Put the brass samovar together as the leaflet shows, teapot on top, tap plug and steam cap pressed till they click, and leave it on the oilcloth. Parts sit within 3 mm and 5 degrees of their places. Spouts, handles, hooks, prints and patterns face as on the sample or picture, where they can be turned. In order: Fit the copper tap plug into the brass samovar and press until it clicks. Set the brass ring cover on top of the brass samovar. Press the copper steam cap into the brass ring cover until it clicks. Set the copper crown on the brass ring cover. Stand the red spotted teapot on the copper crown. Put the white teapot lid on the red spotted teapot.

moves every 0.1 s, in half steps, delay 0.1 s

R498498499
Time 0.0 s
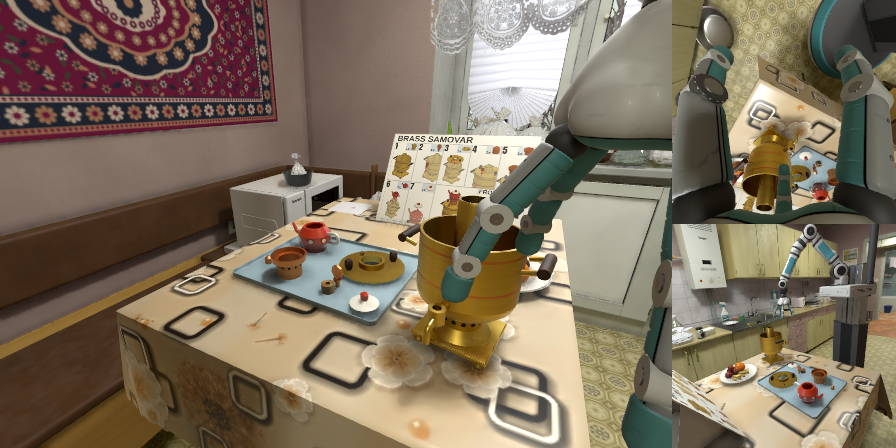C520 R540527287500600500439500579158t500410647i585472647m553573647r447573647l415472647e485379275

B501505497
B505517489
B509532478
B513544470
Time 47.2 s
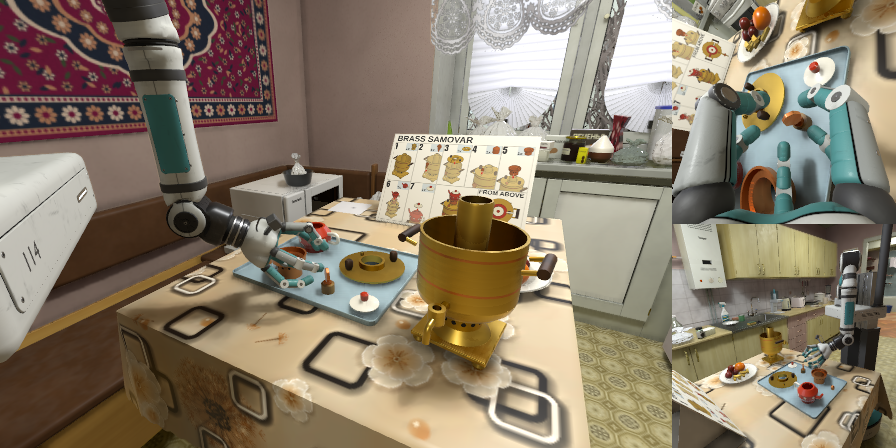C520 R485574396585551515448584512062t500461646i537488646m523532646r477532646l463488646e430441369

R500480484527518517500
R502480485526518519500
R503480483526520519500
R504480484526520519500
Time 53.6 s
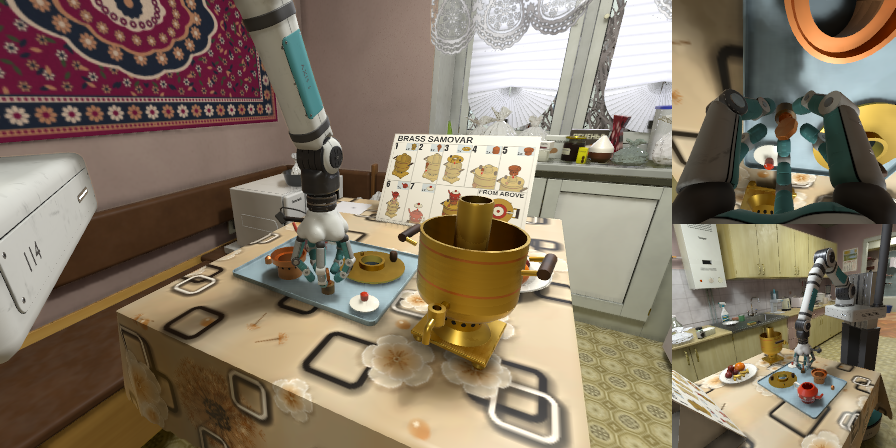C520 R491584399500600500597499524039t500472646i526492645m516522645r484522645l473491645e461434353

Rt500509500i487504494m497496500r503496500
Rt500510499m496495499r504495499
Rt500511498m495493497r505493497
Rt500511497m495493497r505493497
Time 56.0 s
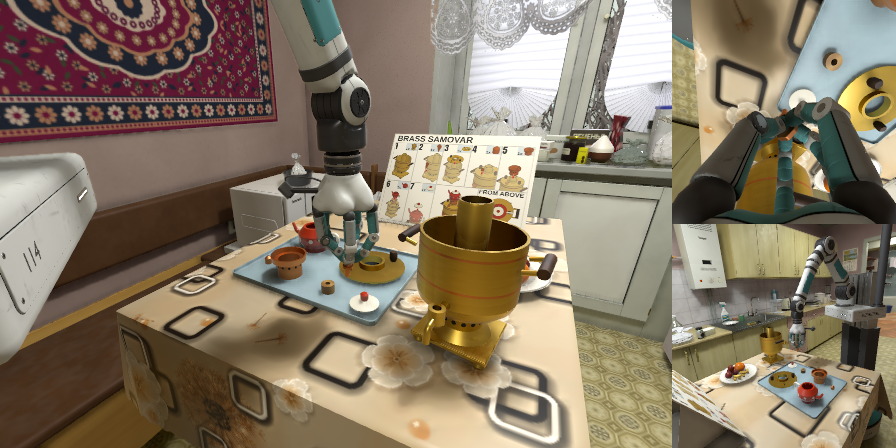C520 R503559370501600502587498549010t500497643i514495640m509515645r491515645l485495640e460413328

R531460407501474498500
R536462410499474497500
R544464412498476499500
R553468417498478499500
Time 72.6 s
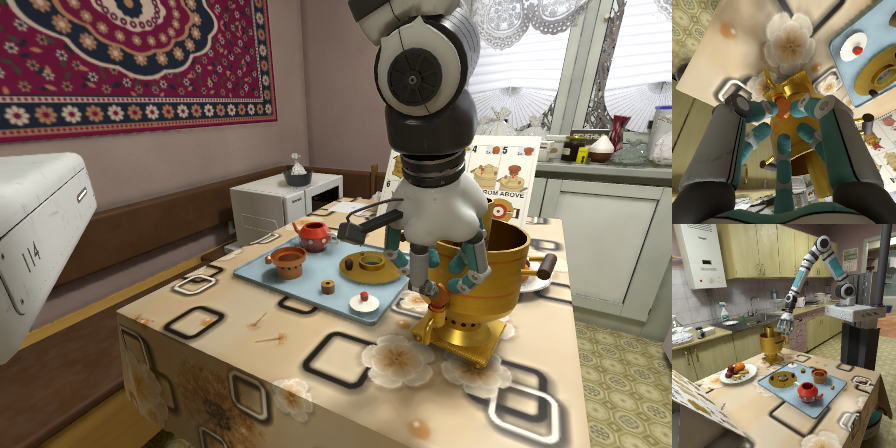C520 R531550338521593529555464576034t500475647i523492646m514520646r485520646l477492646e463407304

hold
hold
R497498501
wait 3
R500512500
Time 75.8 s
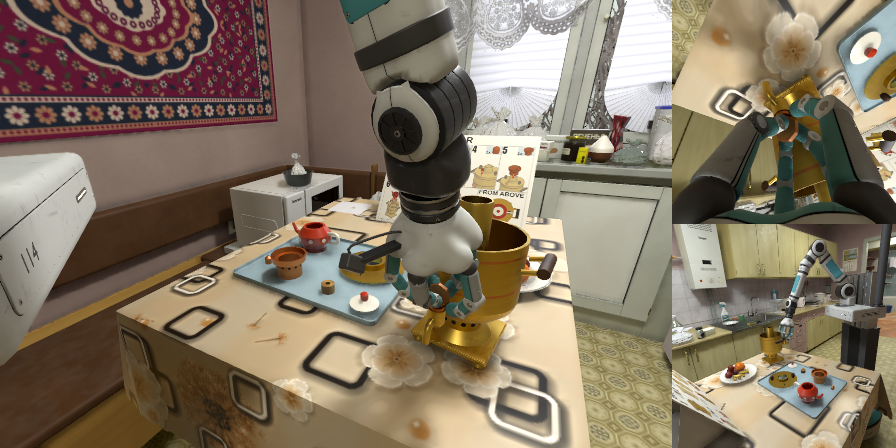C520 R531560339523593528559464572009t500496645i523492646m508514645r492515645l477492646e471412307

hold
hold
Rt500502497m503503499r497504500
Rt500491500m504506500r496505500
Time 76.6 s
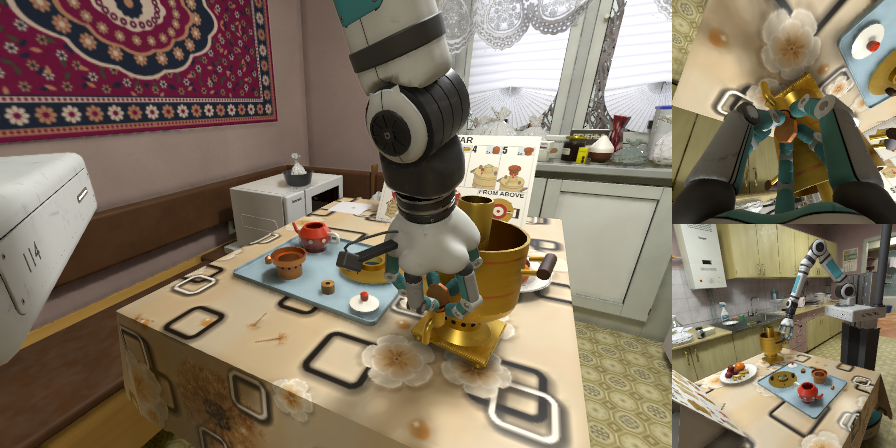C520 R531560339524593527561464571026t500485644i523492646m513520645r488521645l477492646e470412308

Rt500486503m498494501r500496501
Rm499496501r500496501
hold
hold
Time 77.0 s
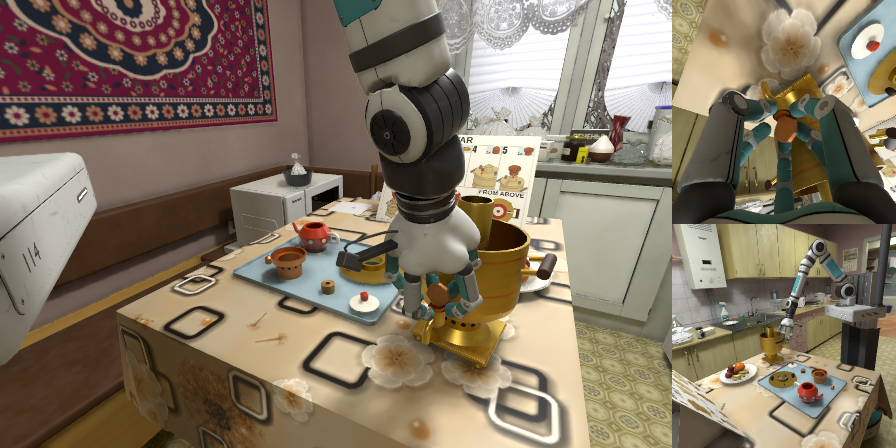C520 R531560339524593527561464570030t500472646i523492646m511515646r488517647l477492646e470412308

R499476497t500499500i504499500m506508500r495507500l495499500
R497454496t500496500i508498500m508511500r493510499l492498500
R488444493499502502500t500492500i510497500m509513500r491512500l490497500
R477446492t500490500i511496500m508512500r492511500l489496500
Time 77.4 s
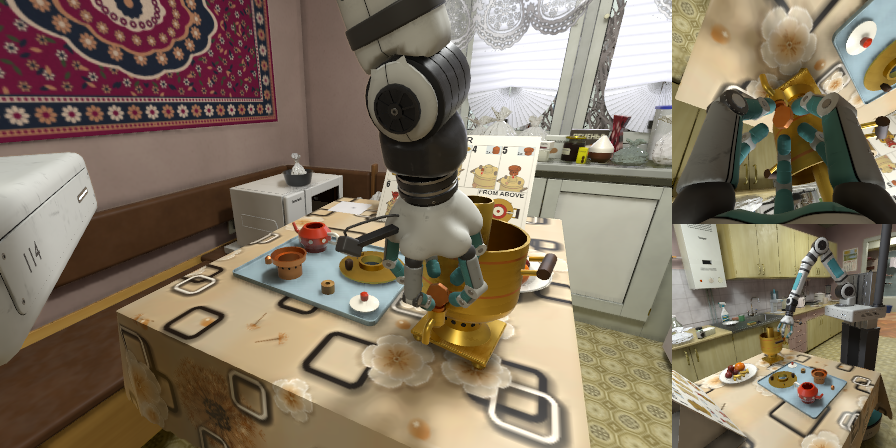C520 R530552339524593527562464570046t500468647i530490646m518524646r482525646l470491646e464408306

R464446498498502503500t500489500i511496500m508511500r492510500l489496500
R449448510497504505500t500489500i512496500m508510500r493510500l488496500
R442454534494504506500t500491500i510497500m506508500r494508500l491497500
R443464558493504508500
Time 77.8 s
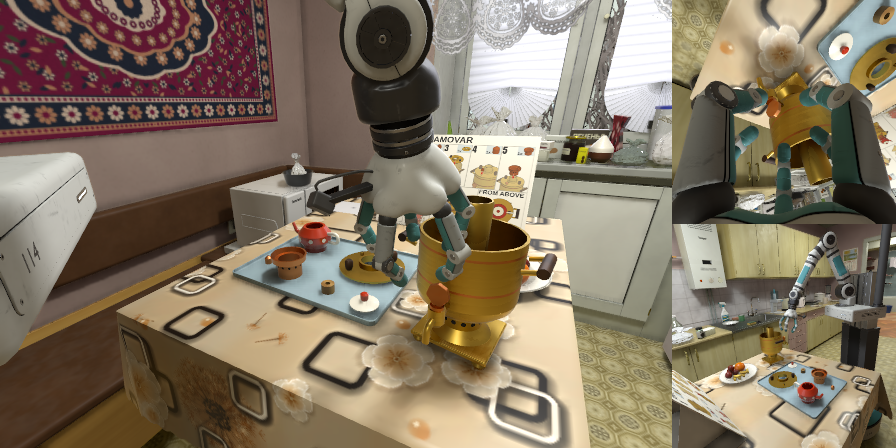C520 R521542342522595524564467569075t500454647i543486646m527537646r473536647l457486646e451401304

R453476581493506508500i503499500
R462488598495508509500
R473500606494508510500
R482508607492508510500
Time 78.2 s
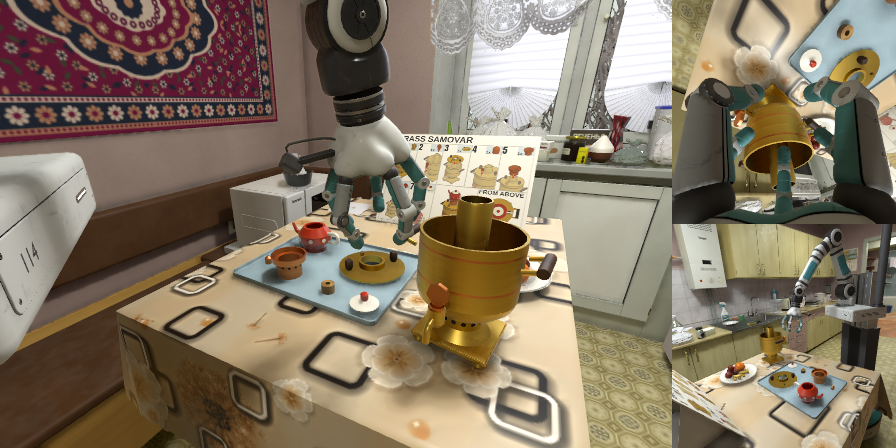C520 R512539362517597519569475568080t500452647i546485646m528539646r472539647l455485646e448401311

R489516606492508510500
R494522606494508510500
R500530603494508510500
R505536601493508508500
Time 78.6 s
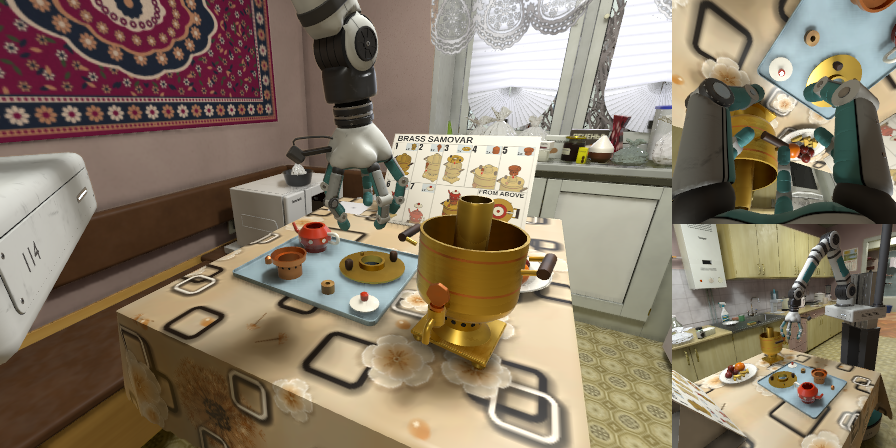C520 R511544385511599512575484565080t500452647i546485646m528539646r472539647l455485646e455409326

R509542599493508508500
R511546595495508509500
R516554591495506509500
R520562584494506506500
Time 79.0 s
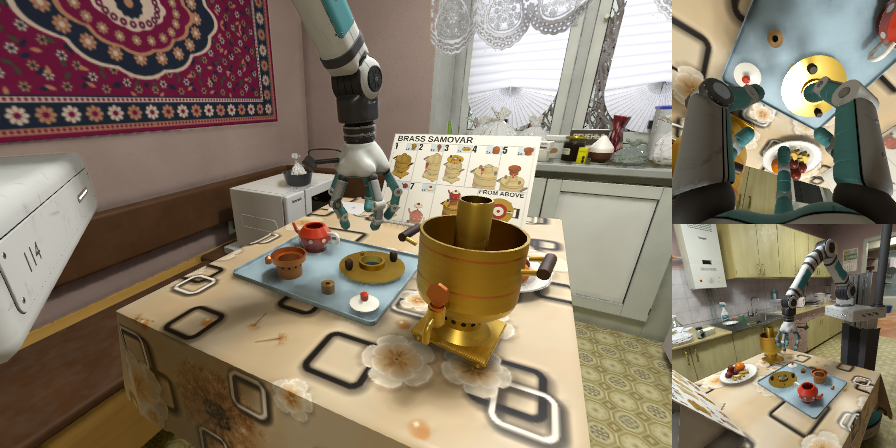C520 R513555406505600506579493561080t500452647i546485646m528539646r472539647l455485646e462424343

R522570576494506506500
R523574565495506504500
R521572548498504503500
R517564532498504503500
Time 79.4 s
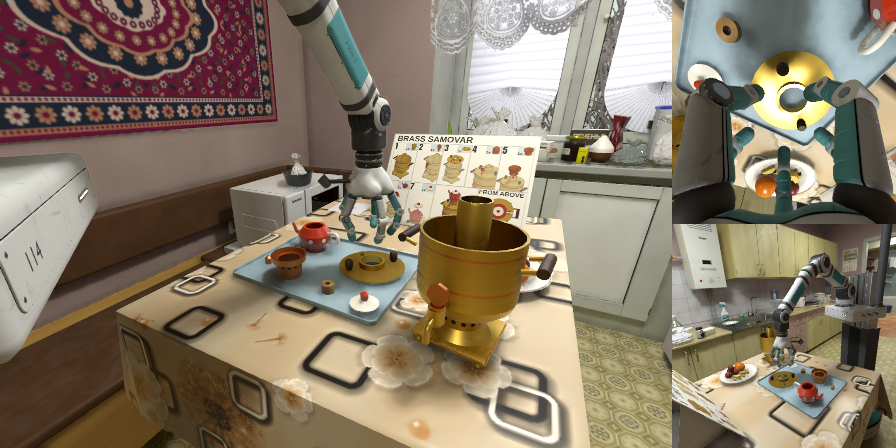C520 R518571421501600501581499558080t500452647i546485646m528539646r472539647l455485646e469445356

R510550515
R504538505
R501518498
hold
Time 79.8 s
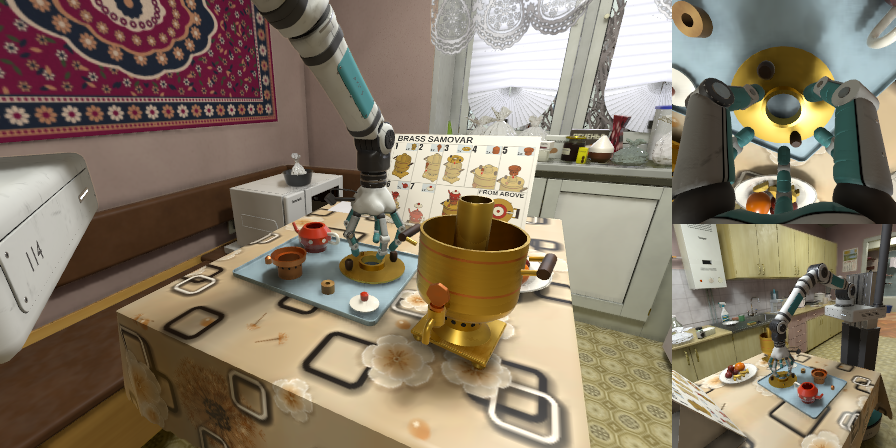C520 R519580423500600500582500557080t500452647i546485646m528539646r472539647l455485646e471454359

hold
R499498497
R499500497t500502500i499501500m499499500r501499500l501500500
R499510497500498500500t500505500i496502500m497496500r503496500l504501500
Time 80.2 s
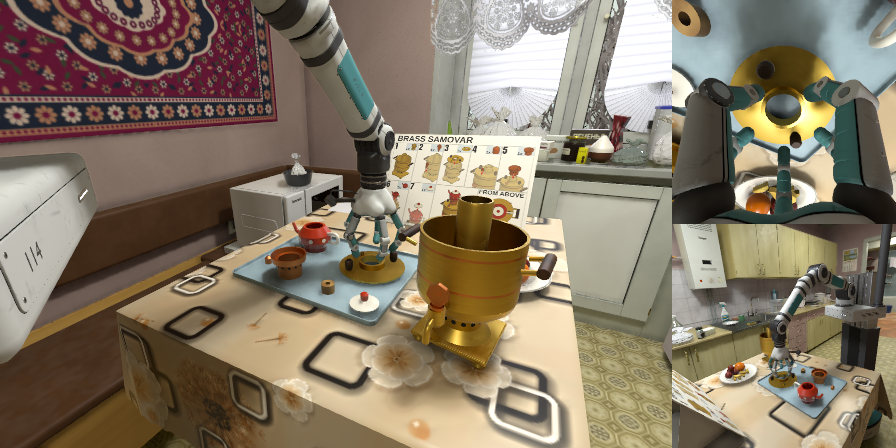C520 R519580423500600500582500557080t500452647i546485646m528539646r472539647l455485646e471454359

R497520496498496499500t500505500
R497528496498496499500t500505500i496501500m498496500r503496500l504501500
R499528497500498500500t500505500i496501500m498496500r503496500l504501500
R500526496t500505500i496501500m498497500r503496500l504502500
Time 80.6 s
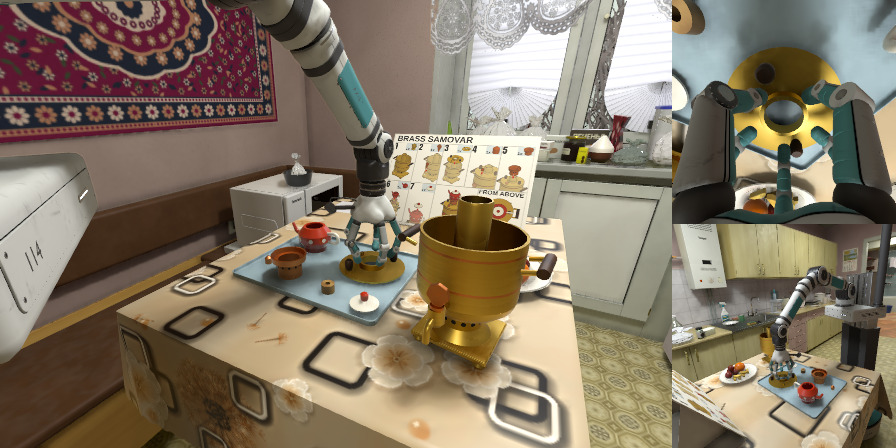C520 R519585423500600499581500559068t500459647i541487646m525534646r475534646l459486646e472458360

R501518498t500505500i496501500m497497500r503496500l504502500
R499508497t500505500i496501500m497497500r503496500l504502500
Rt500502500i496501500m497497500r503496500l504501500
R499498497t500499500i496501500m501500500r499500500l504501500
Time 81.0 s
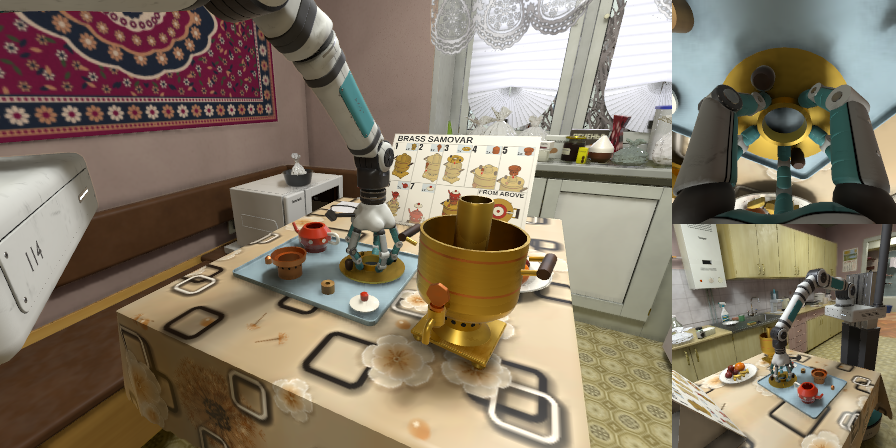C520 R519588423500600500581500559061t500462647i537488647m523532647r478531647l464488647e472460360

Rt500502499i499500500m500499500r501499499l501500500
Rt500511496i489504496m493490496r508490495l511504496
Rt500518493i478507491m486480491r515480490l522507491
Rt500523491i471510486m481475486r518474486l529509486
Rt500522491
hold
hold
R499496497m483475487l527510487
R499494497
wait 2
R499480497500498500500
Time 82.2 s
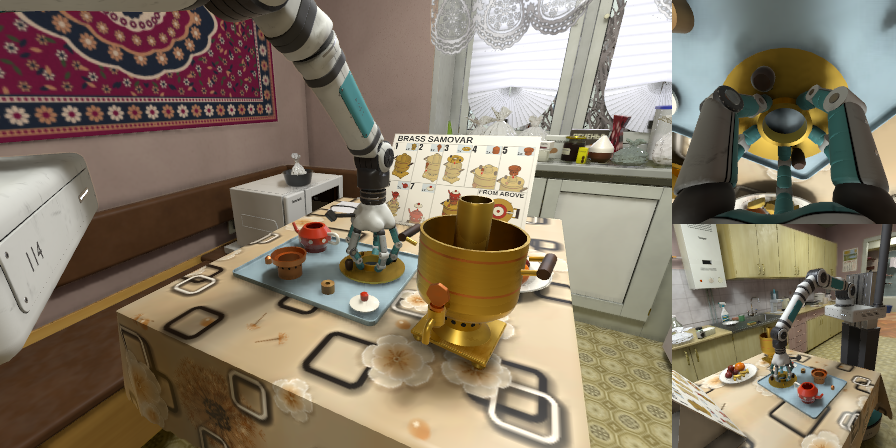C520 R519588423500600500581500559056t500465646i534489646m522530646r479530646l466489646e472460360

R499462497500494500500
R501446498502486501500
R503436495502478501500
R505424491500472500500
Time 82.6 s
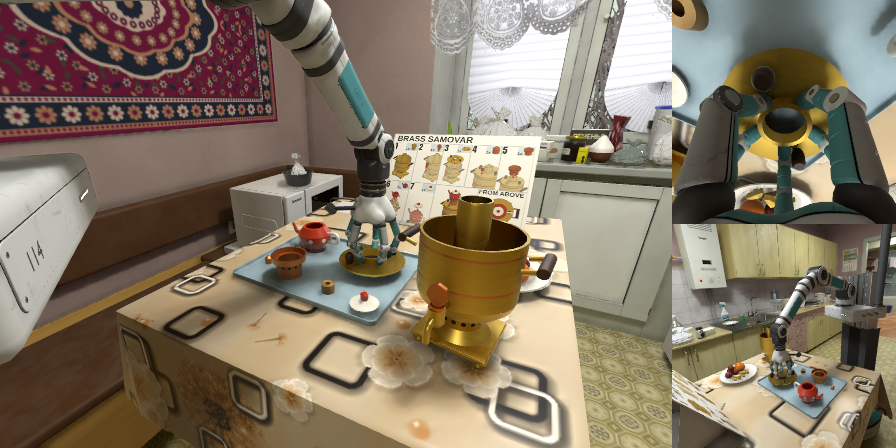C520 R519581423500600500576500565056t500465646i534489646m522530646r479530646l466489646e471453358

R507418488500466500500
R508422486500464500500
R510428483500464500500
R511430481500464500500
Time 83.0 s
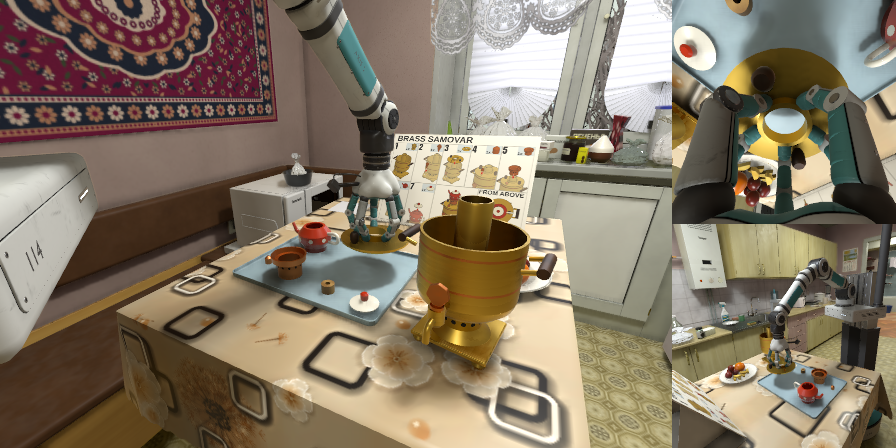C520 R521565420500600500558500582056t500465646i534489646m522530646r479530646l466489646e469442354

R512434479500464500500m483475486r516474486
R513436477500464500500
R514440476500464500500
R515442474500464500500
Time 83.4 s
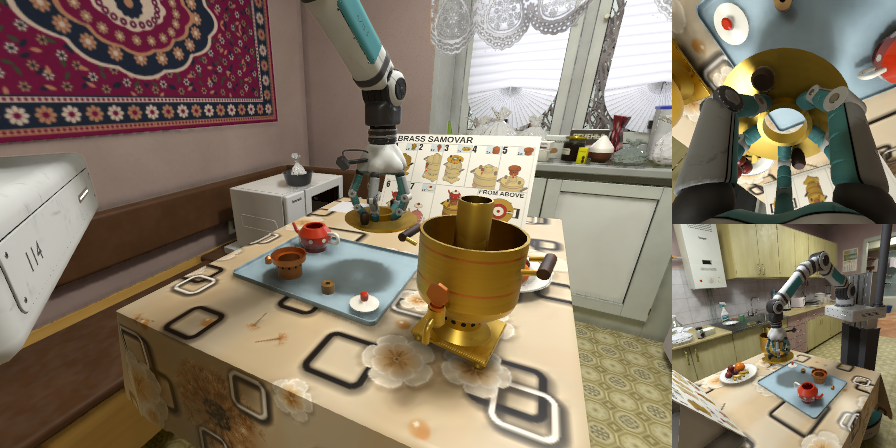C520 R524552416500600500534500594056t500465646i534489646m522530646r479530646l466489646e468434348

R514444471500464500500
R515446469500464500500
R516448468500464500500
R516450468500464500500
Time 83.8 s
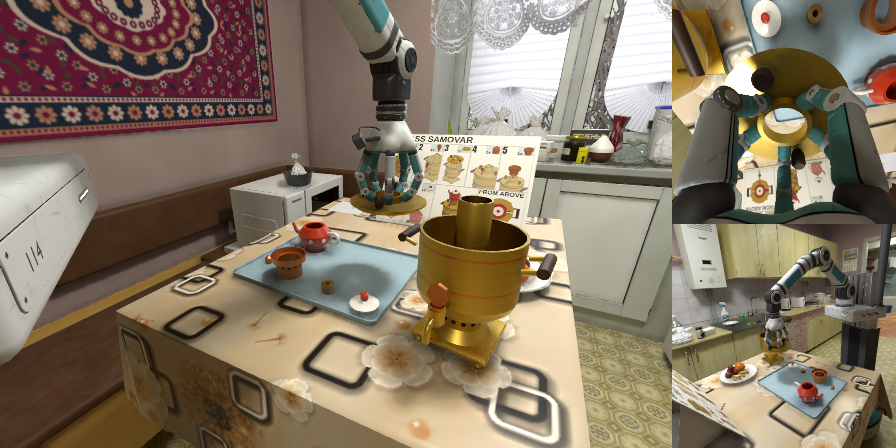C520 R527541411500600500507500600056t500465646i534489646m522530646r479530646l466489646e467428343

R518452464500464500500
R519454462500464500500
R519454462500462500500
R520456461500462500500
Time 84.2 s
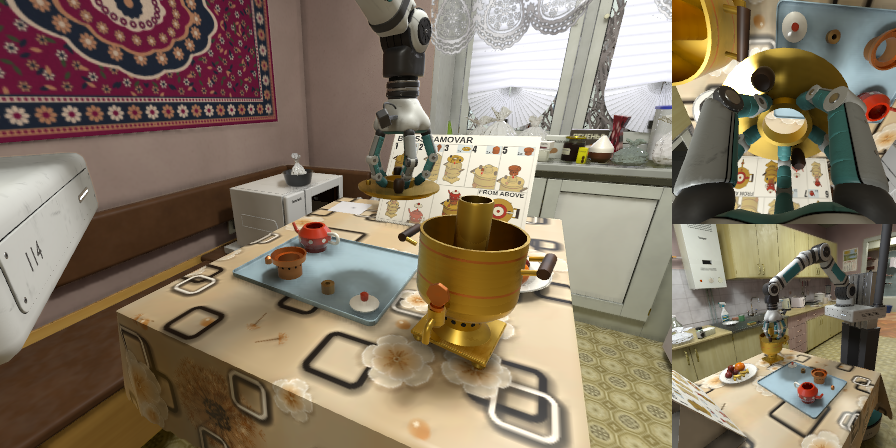C520 R531532403500600500480500598056t500465646i534489646m522530646r479530646l466489646e467423337

R520460456500464500500i473511487l527511487
R522462453500464500500
R522464453500464500500
R523466451500464500500
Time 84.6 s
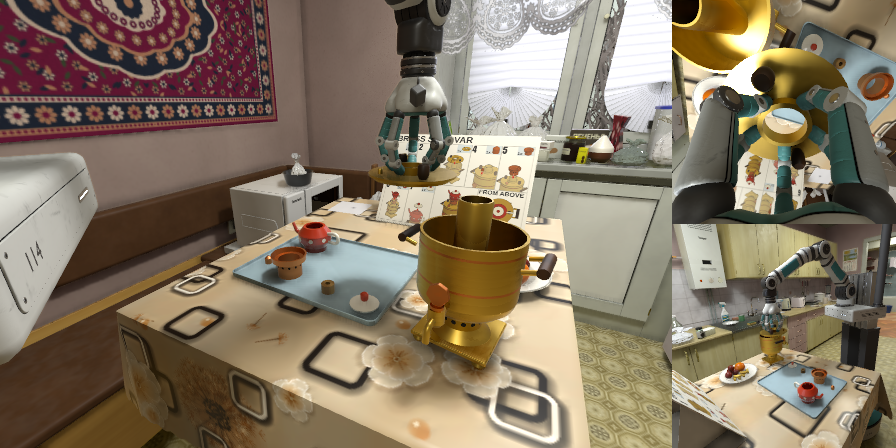C520 R536524395500600500454500589056t500465646i534489646m522530646r479530646l466489646e466419332

R522470448500464500500
R524472445500464500500
R526474441500464500500
R528480438500464500500
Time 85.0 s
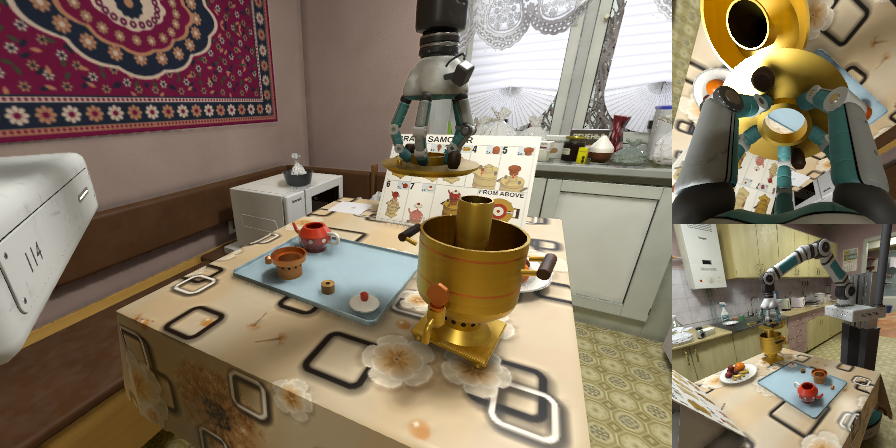C520 R541519384500600500432500573056t500465646i534489646m522530646r479530646l466489646e466415326

R528488433500464500500
R528496433500464500500
R528504433501466498500
R523516442500472500500
